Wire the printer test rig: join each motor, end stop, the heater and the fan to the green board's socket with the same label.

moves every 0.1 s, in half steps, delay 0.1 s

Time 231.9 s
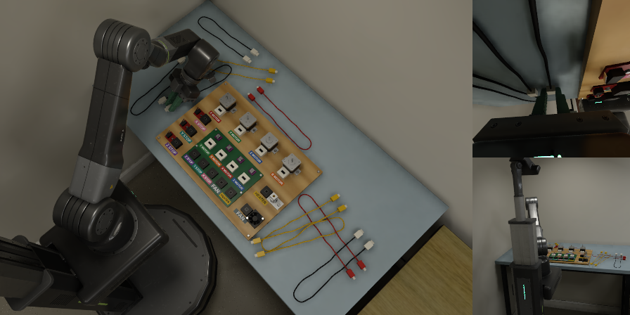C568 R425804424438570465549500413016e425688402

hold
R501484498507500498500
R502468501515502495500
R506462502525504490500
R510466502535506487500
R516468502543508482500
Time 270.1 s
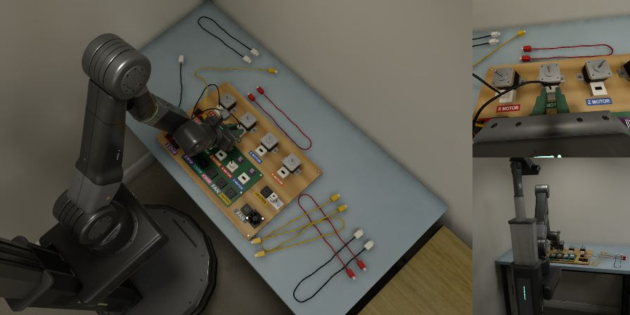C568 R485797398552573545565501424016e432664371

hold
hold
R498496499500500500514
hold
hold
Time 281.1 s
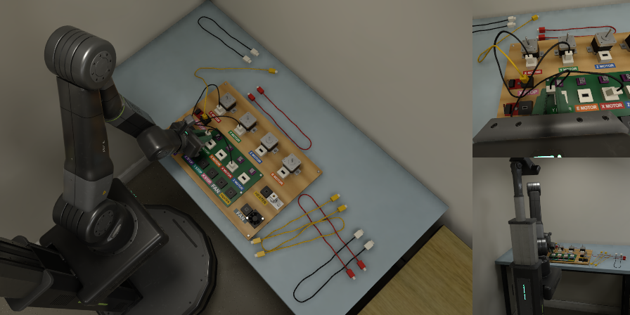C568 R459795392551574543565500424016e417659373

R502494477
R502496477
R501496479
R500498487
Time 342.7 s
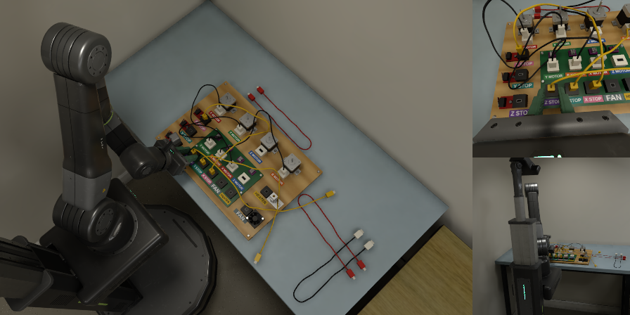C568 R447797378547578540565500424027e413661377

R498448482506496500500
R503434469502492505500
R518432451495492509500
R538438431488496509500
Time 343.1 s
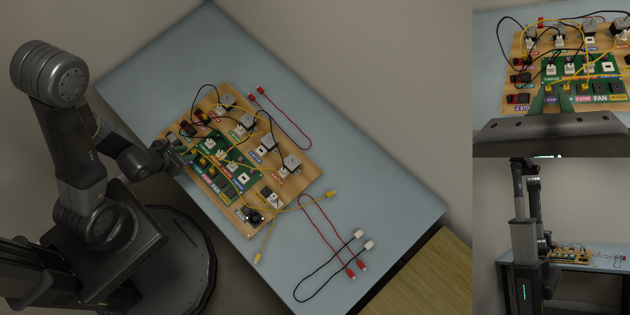C568 R447785374544578544568503427027e408649358

R552452417481500506500
R561468409476506506500
R566480407474508507500
R571490405471510511500
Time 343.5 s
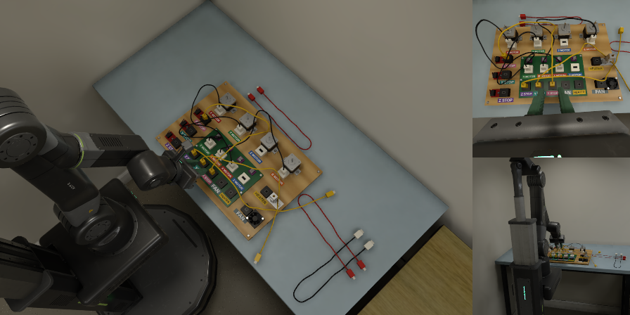C568 R458775356540586532568496426027e398641329

R572496401467510514500
R572502401466508517500
R569506404466506522500
R569512406466504524500
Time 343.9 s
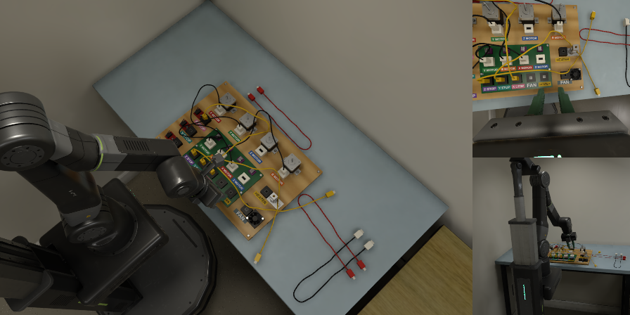C568 R473774335530595509565486425027e403642327

R565518409462500529500
R562524412460496534500
R557530419461492537500
R548534428462490539500
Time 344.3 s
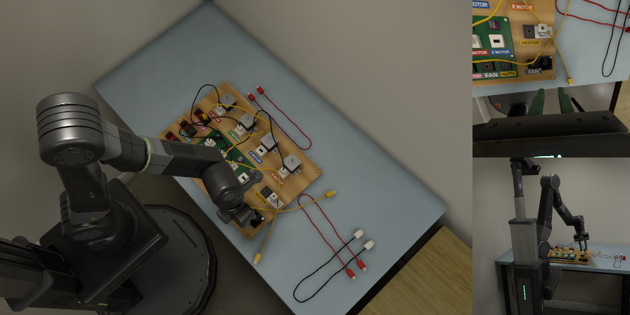C568 R487778315508598482569482430027e423647329

R537536439462488539500
R528538453461486541500
R520542463463486542500
R513542471466486541500
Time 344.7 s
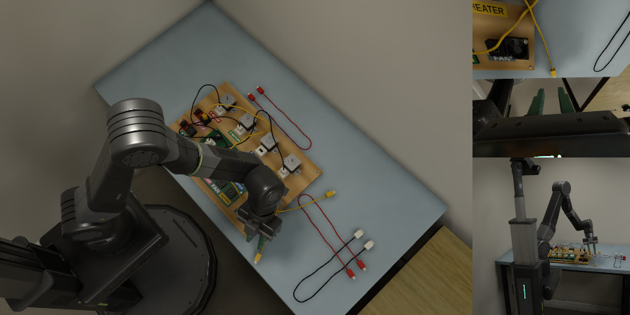C568 R495785302482588456580487442027e447659332

R506538479469486538500
R502536488476488532500
R500534494484492522500
R498532495493496512500
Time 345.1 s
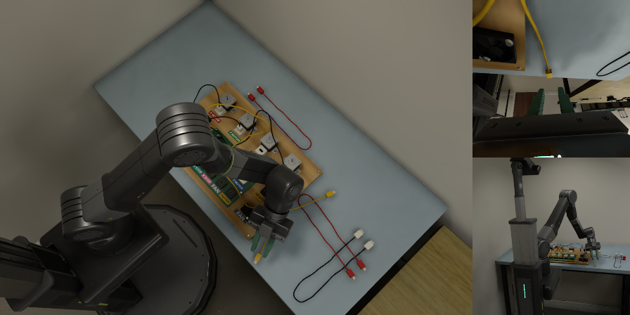C568 R497794298466570437587498451027e465675337

R497524497
hold
R497502501
hold
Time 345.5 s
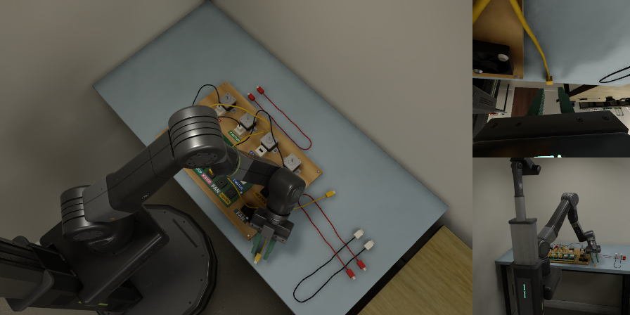C568 R497798298465568435588500452027e469681338

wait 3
R497498501
hold
R496498501
hold
R497498501
R497498501497500501493
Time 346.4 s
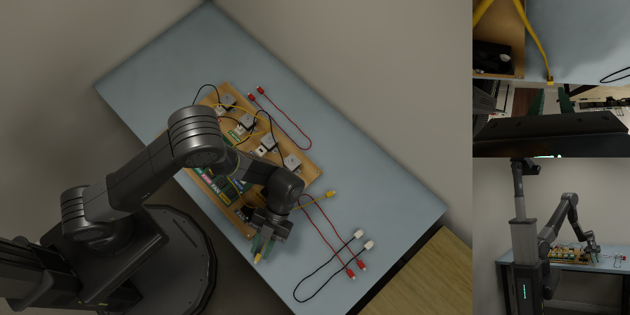C568 R496798298465568435588500452027e469680339

R496500499490502505500
R498506495485502507500
R496514494
R494518493
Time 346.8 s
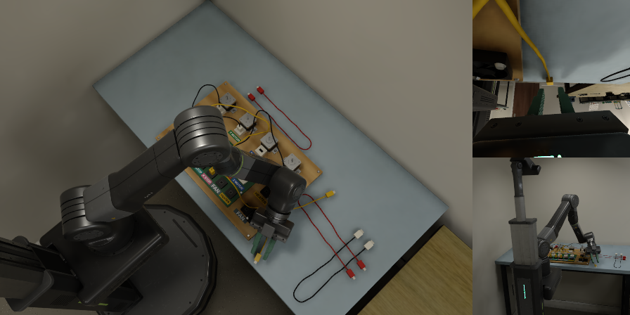C568 R496799297462561431587500451022e472684340

R493518495500500500500
R495516496
hold
R498502499
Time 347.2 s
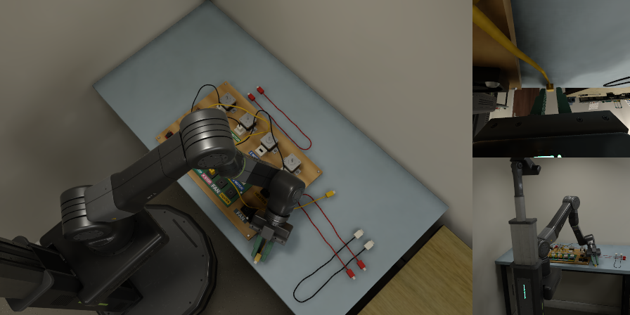C568 R496803296461561431587500451020e474687340

R497500501500500500480
hold
hold
hold
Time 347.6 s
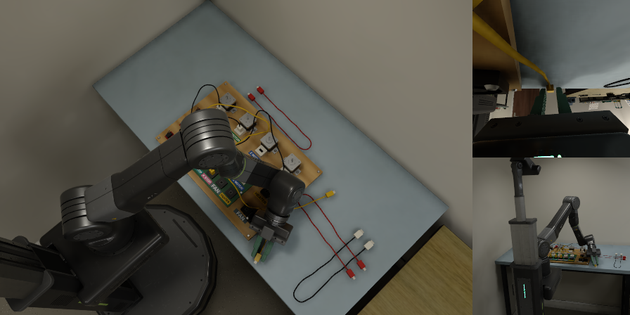C568 R496803296461561431587500451020e474687340

hold
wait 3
R501486498
R503472497
R508462495
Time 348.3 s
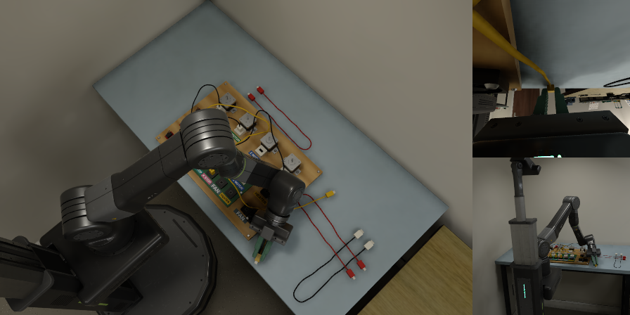C568 R496802296461561431587500451013e474687340

R512462491
R509476493
hold
hold
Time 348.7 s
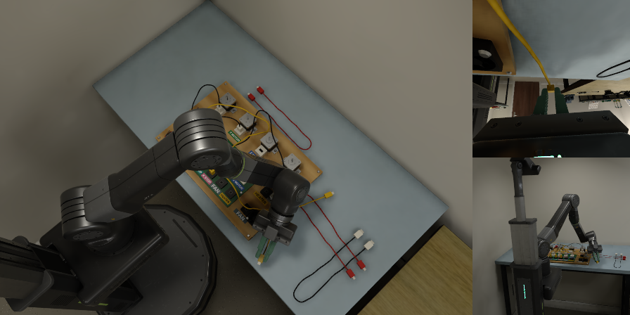C568 R498796295461561431587500451013e471683338

hold
hold
hold
R497494501
R504478506500500494500
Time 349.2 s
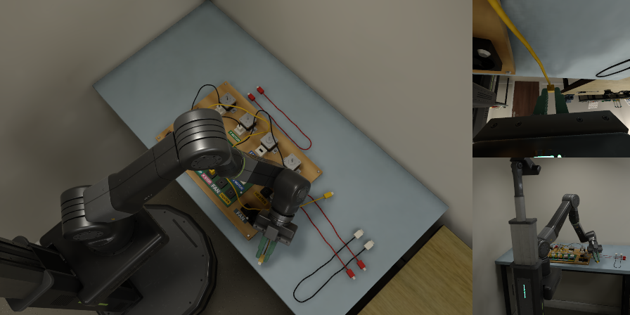C568 R498796295461561431587500451013e471683338

R512462513504498489500
R521460523514502480500
R533464533524506470500
R545464546533508463500
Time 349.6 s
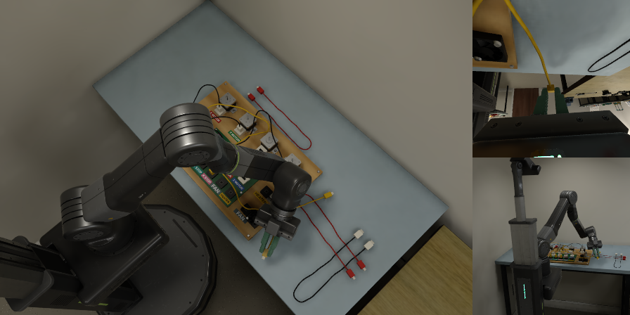C568 R502789299468570436586494450013e466677338

R552462562539508459500
R556462574541506458500
R558462585540504459500
R554462596542502460500
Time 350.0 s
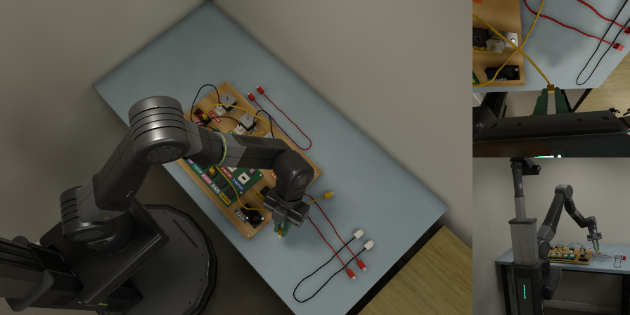C568 R514781313490591460580484443013e455665336

R546464606544502461500
R533466614545502463500
R516468619546502468500
R492472621544502472500
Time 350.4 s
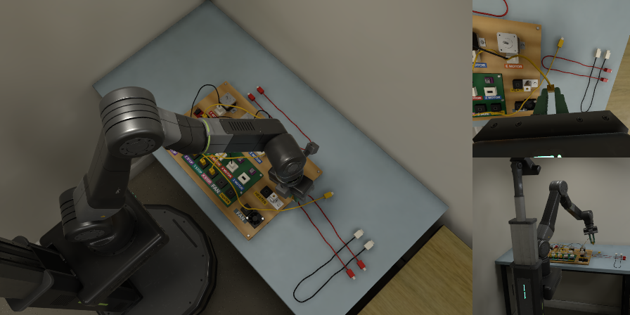C568 R523774336516598491574482436013e444658337

R470478617541502475500
R448484609537502480500
R431490601535502485500
R418494589531502490500
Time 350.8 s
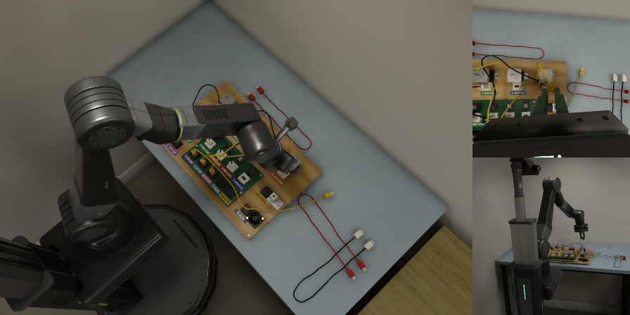C568 R516769361533592519570489430013e432652338

R411498580528502493500
R404502571524500494500
R398506565521500495500
R393510559518500498500
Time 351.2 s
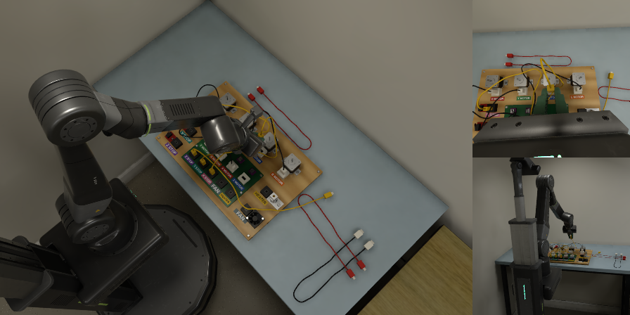C568 R498769378539585536569499428013e420647339

R393514554515500499500
R390518549515498499500
R390522545513498500500
R391526541508498501500
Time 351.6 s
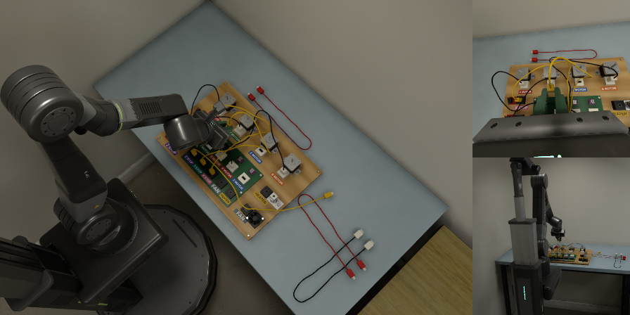C568 R475772389541579546569506428013e410645341

R392532539506500500500
R398542535503502499500
R405550531499504497500
R426556522493508495500
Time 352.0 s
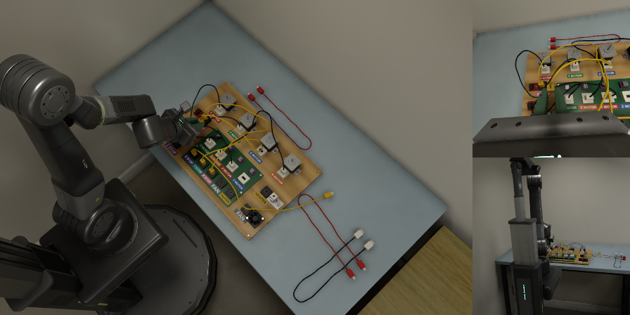C568 R453780397543577548568508427013e405646348

R451558512491508495500
R473550505490504498500
R487538500490500503500
R496520499
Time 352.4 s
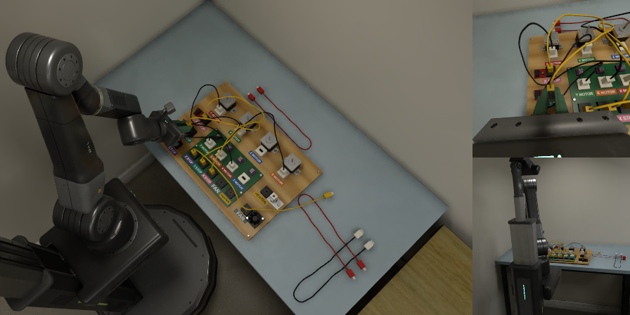C568 R443791399547578541564501424013e404652365

hold
hold
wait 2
R501500498
R501500496
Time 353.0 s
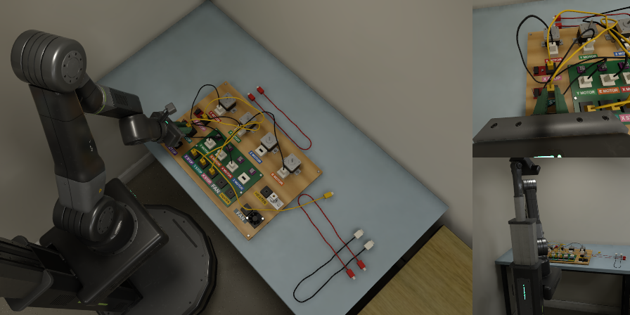C568 R443793399546579540565501424013e405653368

hold
hold
hold
R501504498
R501508498503500499500
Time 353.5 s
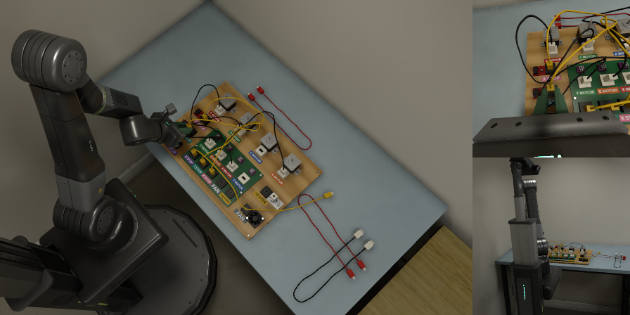C568 R444793399546579540565501424013e405653368

R501510498
R500508500
R500510500
R500514500
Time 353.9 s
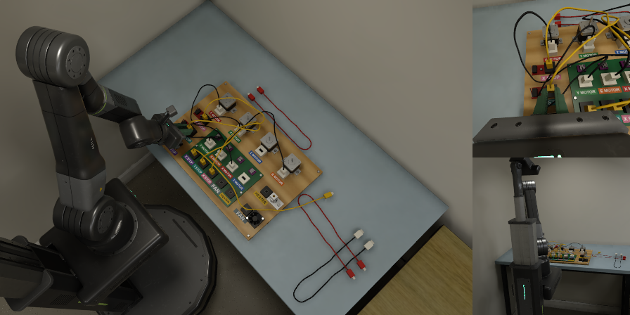C568 R444795399546579541565501424013e405656372

R500518500
R500522500
R500520500
hold
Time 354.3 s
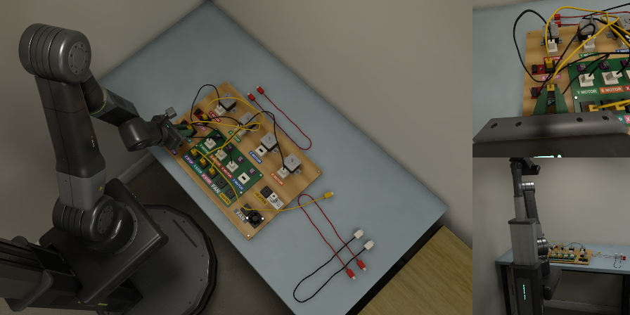C568 R444797399547578542565501424013e405658377

hold
R500506500
R500500500
R500498500
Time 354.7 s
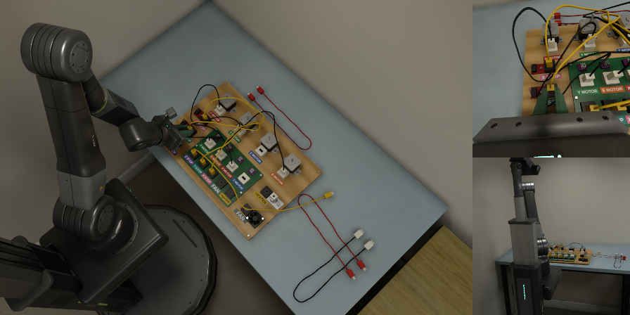C568 R444797399547578541565501424013e405658377

hold
hold
R500498500500500500514
hold
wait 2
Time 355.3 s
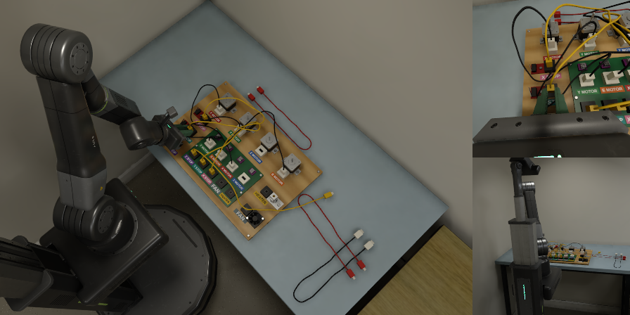C568 R444797399546579541565501424013e405657375

hold
hold
R499496497
R498480495504500499500
R499462491510504502500
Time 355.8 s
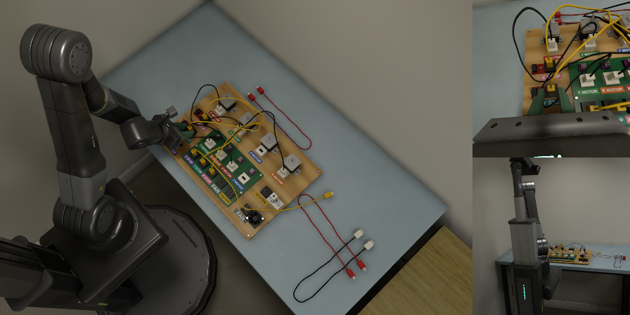C568 R444797399546579541565501424027e405657375

R502456488517516506500
R507458486522530515500
R514460484527540520500
R525462479528544521500
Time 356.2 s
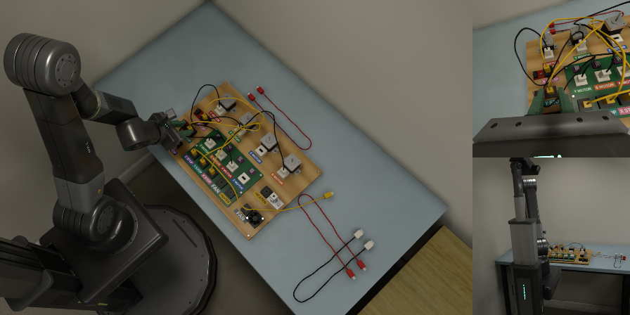C568 R444788397547576544555514417027e403651363

R532466476529546519500
R539468474527546519500
R547472470527548519500
R552476468527548519500
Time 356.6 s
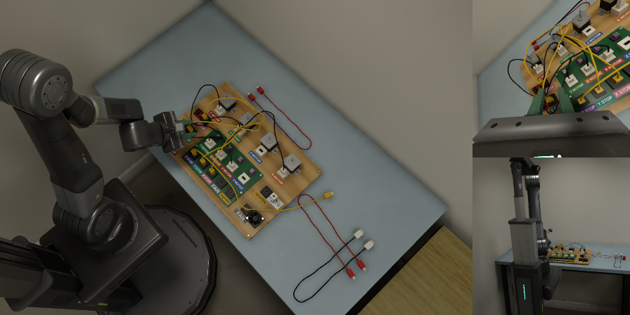C568 R451781392551574543521538410027e403646351

R555480465527548519500
R560482464526550516500
R565484462527550514500
R569486462527550514500
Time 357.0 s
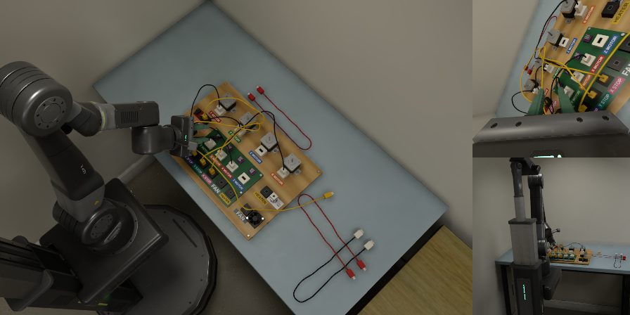C568 R463776385556573539482556419027e405644342

R575488459527550514500
R577490458527548512500
R580492455528548510500
R583494454528548510500
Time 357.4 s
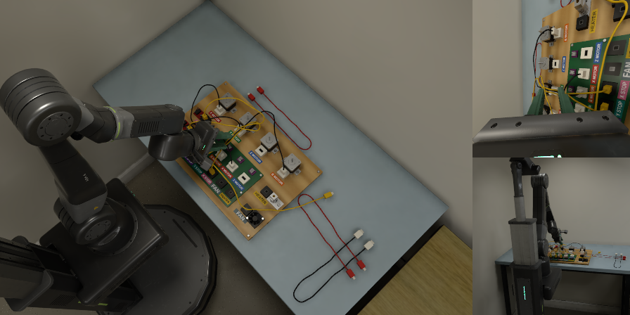C568 R479773376561572532450567446027e410645339

R585496454530548511500
R587498453533548510500
R592500453533548508500
R590502452531546507500
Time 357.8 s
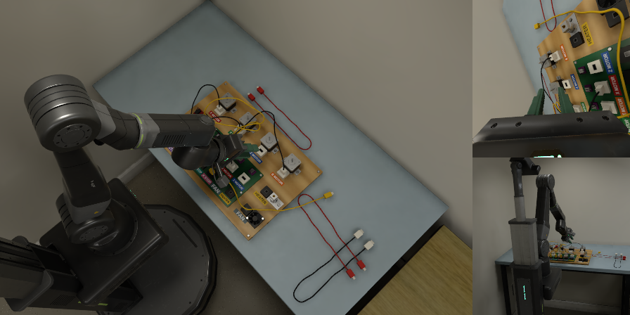C568 R498773366566571525431570484027e420647336

R576504460528538506500
R563504468524530504500
R557504472524526504500e535516504
R566506466528530506500e541520504
